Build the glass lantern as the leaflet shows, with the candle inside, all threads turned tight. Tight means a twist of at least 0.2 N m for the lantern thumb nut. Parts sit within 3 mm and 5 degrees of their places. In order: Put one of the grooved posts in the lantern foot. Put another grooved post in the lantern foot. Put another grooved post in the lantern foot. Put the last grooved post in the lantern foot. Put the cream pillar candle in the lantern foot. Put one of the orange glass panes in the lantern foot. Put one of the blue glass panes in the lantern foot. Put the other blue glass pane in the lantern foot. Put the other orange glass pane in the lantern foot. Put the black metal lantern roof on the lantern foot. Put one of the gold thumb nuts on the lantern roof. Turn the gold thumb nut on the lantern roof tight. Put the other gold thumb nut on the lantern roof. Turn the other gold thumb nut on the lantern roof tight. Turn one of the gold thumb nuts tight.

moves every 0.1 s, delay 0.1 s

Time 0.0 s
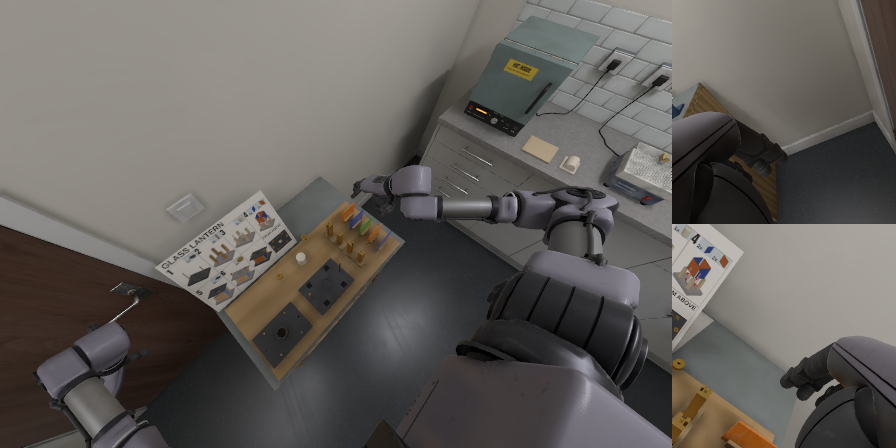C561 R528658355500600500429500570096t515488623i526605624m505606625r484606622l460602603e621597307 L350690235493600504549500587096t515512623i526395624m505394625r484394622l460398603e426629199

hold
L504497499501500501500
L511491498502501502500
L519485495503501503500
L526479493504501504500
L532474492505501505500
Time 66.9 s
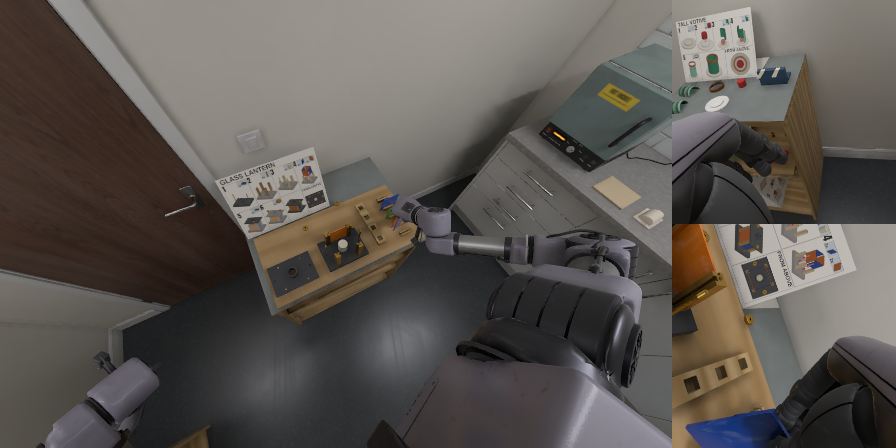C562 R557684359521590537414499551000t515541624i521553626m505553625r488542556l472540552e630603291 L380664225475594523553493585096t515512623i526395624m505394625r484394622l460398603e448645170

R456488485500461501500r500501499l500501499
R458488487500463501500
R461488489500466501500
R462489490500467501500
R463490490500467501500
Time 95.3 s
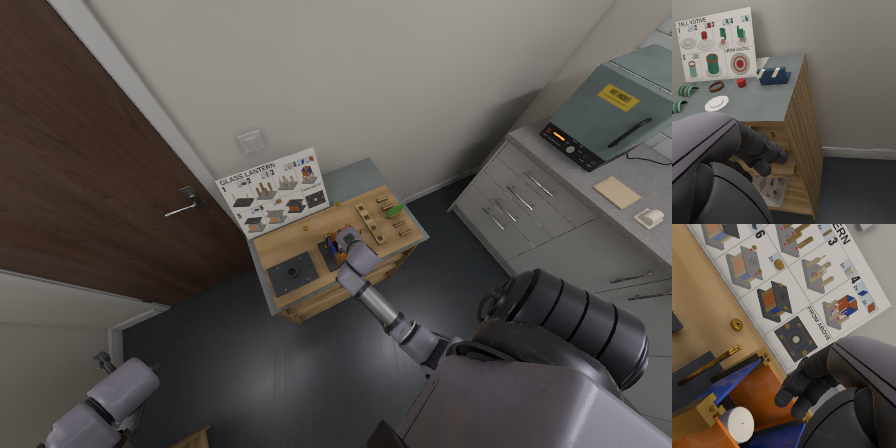C562 R507695330520596522431498572059t515510624i524584625m505584625r489540566l473538560e562651238 L380664225475594523553493585096t515512623i526395624m505394625r484394622l460398603e448645170

R452510484499460500500
R450514492498459500500
R450515498498460500500
R453522501499463500500
R461530501499470500500
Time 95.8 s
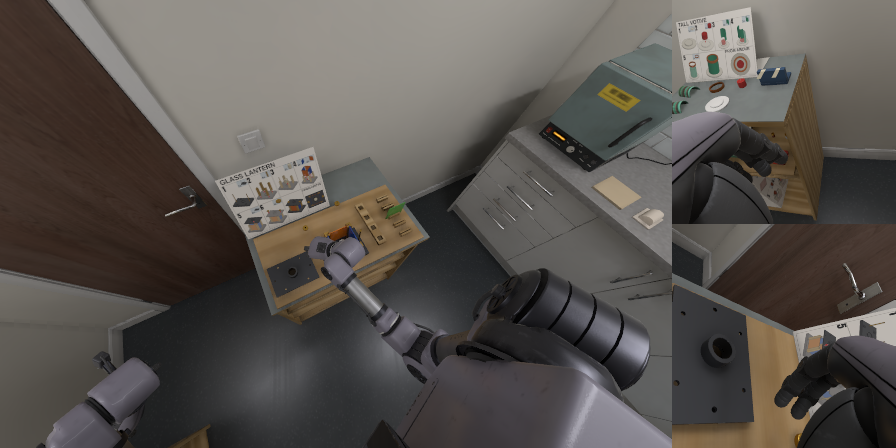C562 R481703326503596528400500509059t515510624i524584625m505584625r489540566l473538560e551652248 L380664225475594523553493585096t515512623i526395624m505394625r484394622l460398603e448645171

R475535500499480500500
R487534500499490500500
R497522500
R500508500500499501500
hold
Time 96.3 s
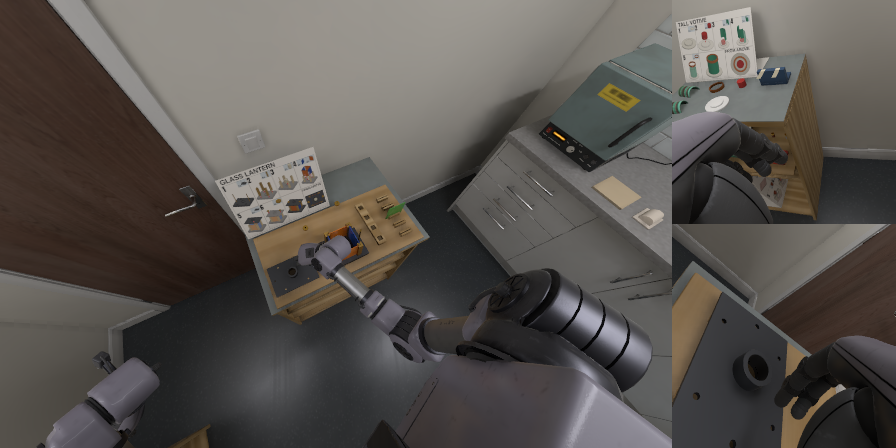C562 R473716326497596528401500489059t515510624i524584625m505584625r489540566l473538560e547652256 L380664225475594523553493585096t515512623i526395624m505394625r484394622l460398603e448645170

hold
B499500501
B491497510
B476492524
B462487539
B454485547
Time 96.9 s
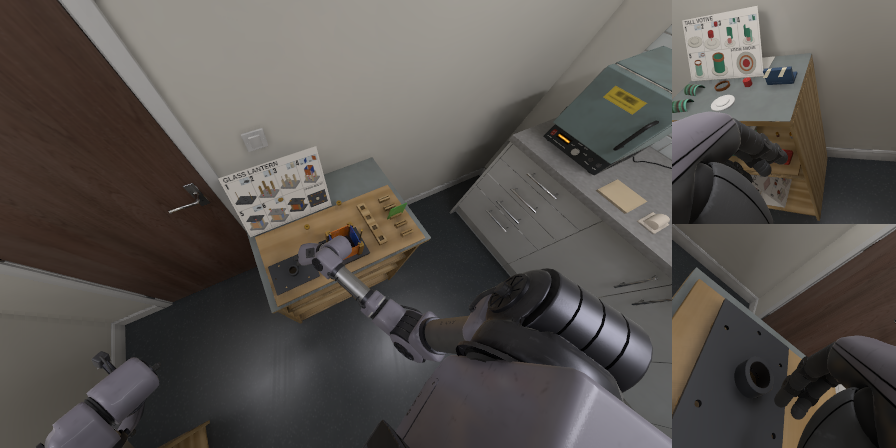C563 R473719320497596528401500489059t515510624i524584625m505584625r489540566l473538560e549655250 L380667219475594523552493585096t515512623i526395624m505394625r484394622l460398603e452648161

B455485547
B464488537
B479493522
B497495511
B513489514
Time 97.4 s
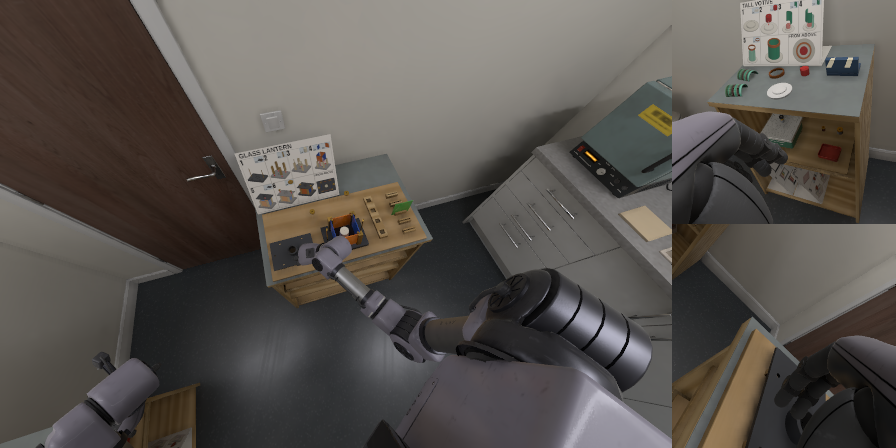C562 R472720320497596528401500489059t515510624i524584625m505584625r489540566l473538560e545656252 L379669219475594523552493585096t515512623i526395624m505394625r484394622l460398603e446649165

B525477528
B534468542
R501500502 B537464547
B534466544
B525474533
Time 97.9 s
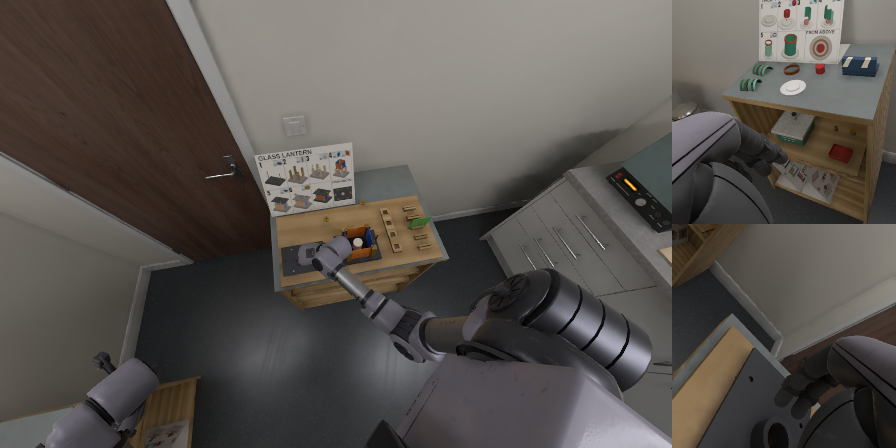C561 R469714332496596528401500486059t515510624i524584625m505584625r489540566l473538560e545651267 L379663228474594523550493586096t515512623i526395624m505394625r484394622l460398603e449644176

B513486519
hold
R500501497
hold
hold
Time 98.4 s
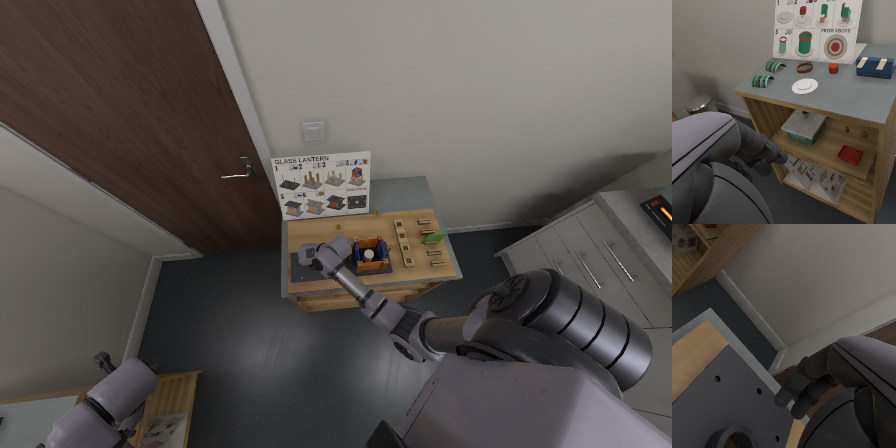C561 R476722326497596527400500490059t515510624i524584625m505584625r489540566l473538560e549658256 L382670227475594523554493584096t515512623i526395624m505394625r484394622l460398603e449651171

hold
R500501500
R500507500
R500515500
R500522499
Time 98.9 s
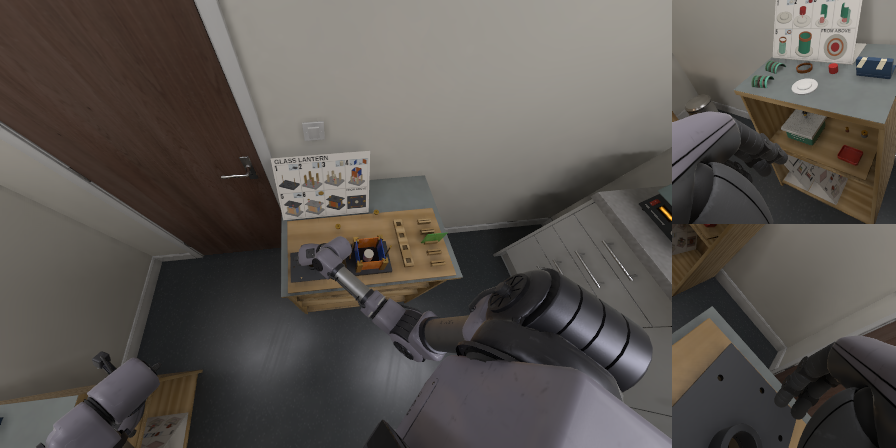C561 R476725327497596528401500490059t515510624i524584625m505584625r489540566l473538560e549658258 L381670227475594523553493584096t515512623i526395624m505394625r484394622l460398603e449651172

R499524499
R499520499
R500515499
R500508500
hold
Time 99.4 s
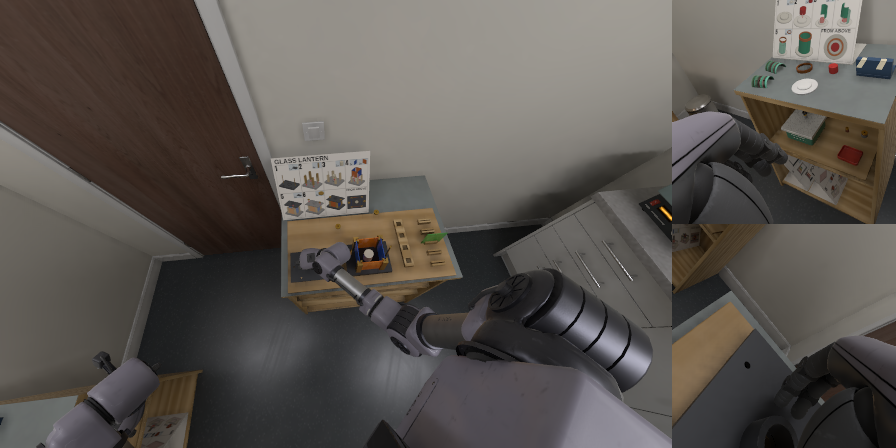C561 R476735326497596527401500490059t515510624i524584625m505584625r489540566l473538560e547658260 L382670227475594523553493584096t515512623i526395624m505394625r484394622l460398603e449651172

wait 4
Rt500504500i500496500m500497500
Rt500506500i500495500m500495500
Ri500495500
Rt500505500i500495500m500495500
Rt500499500i500495500m500495500
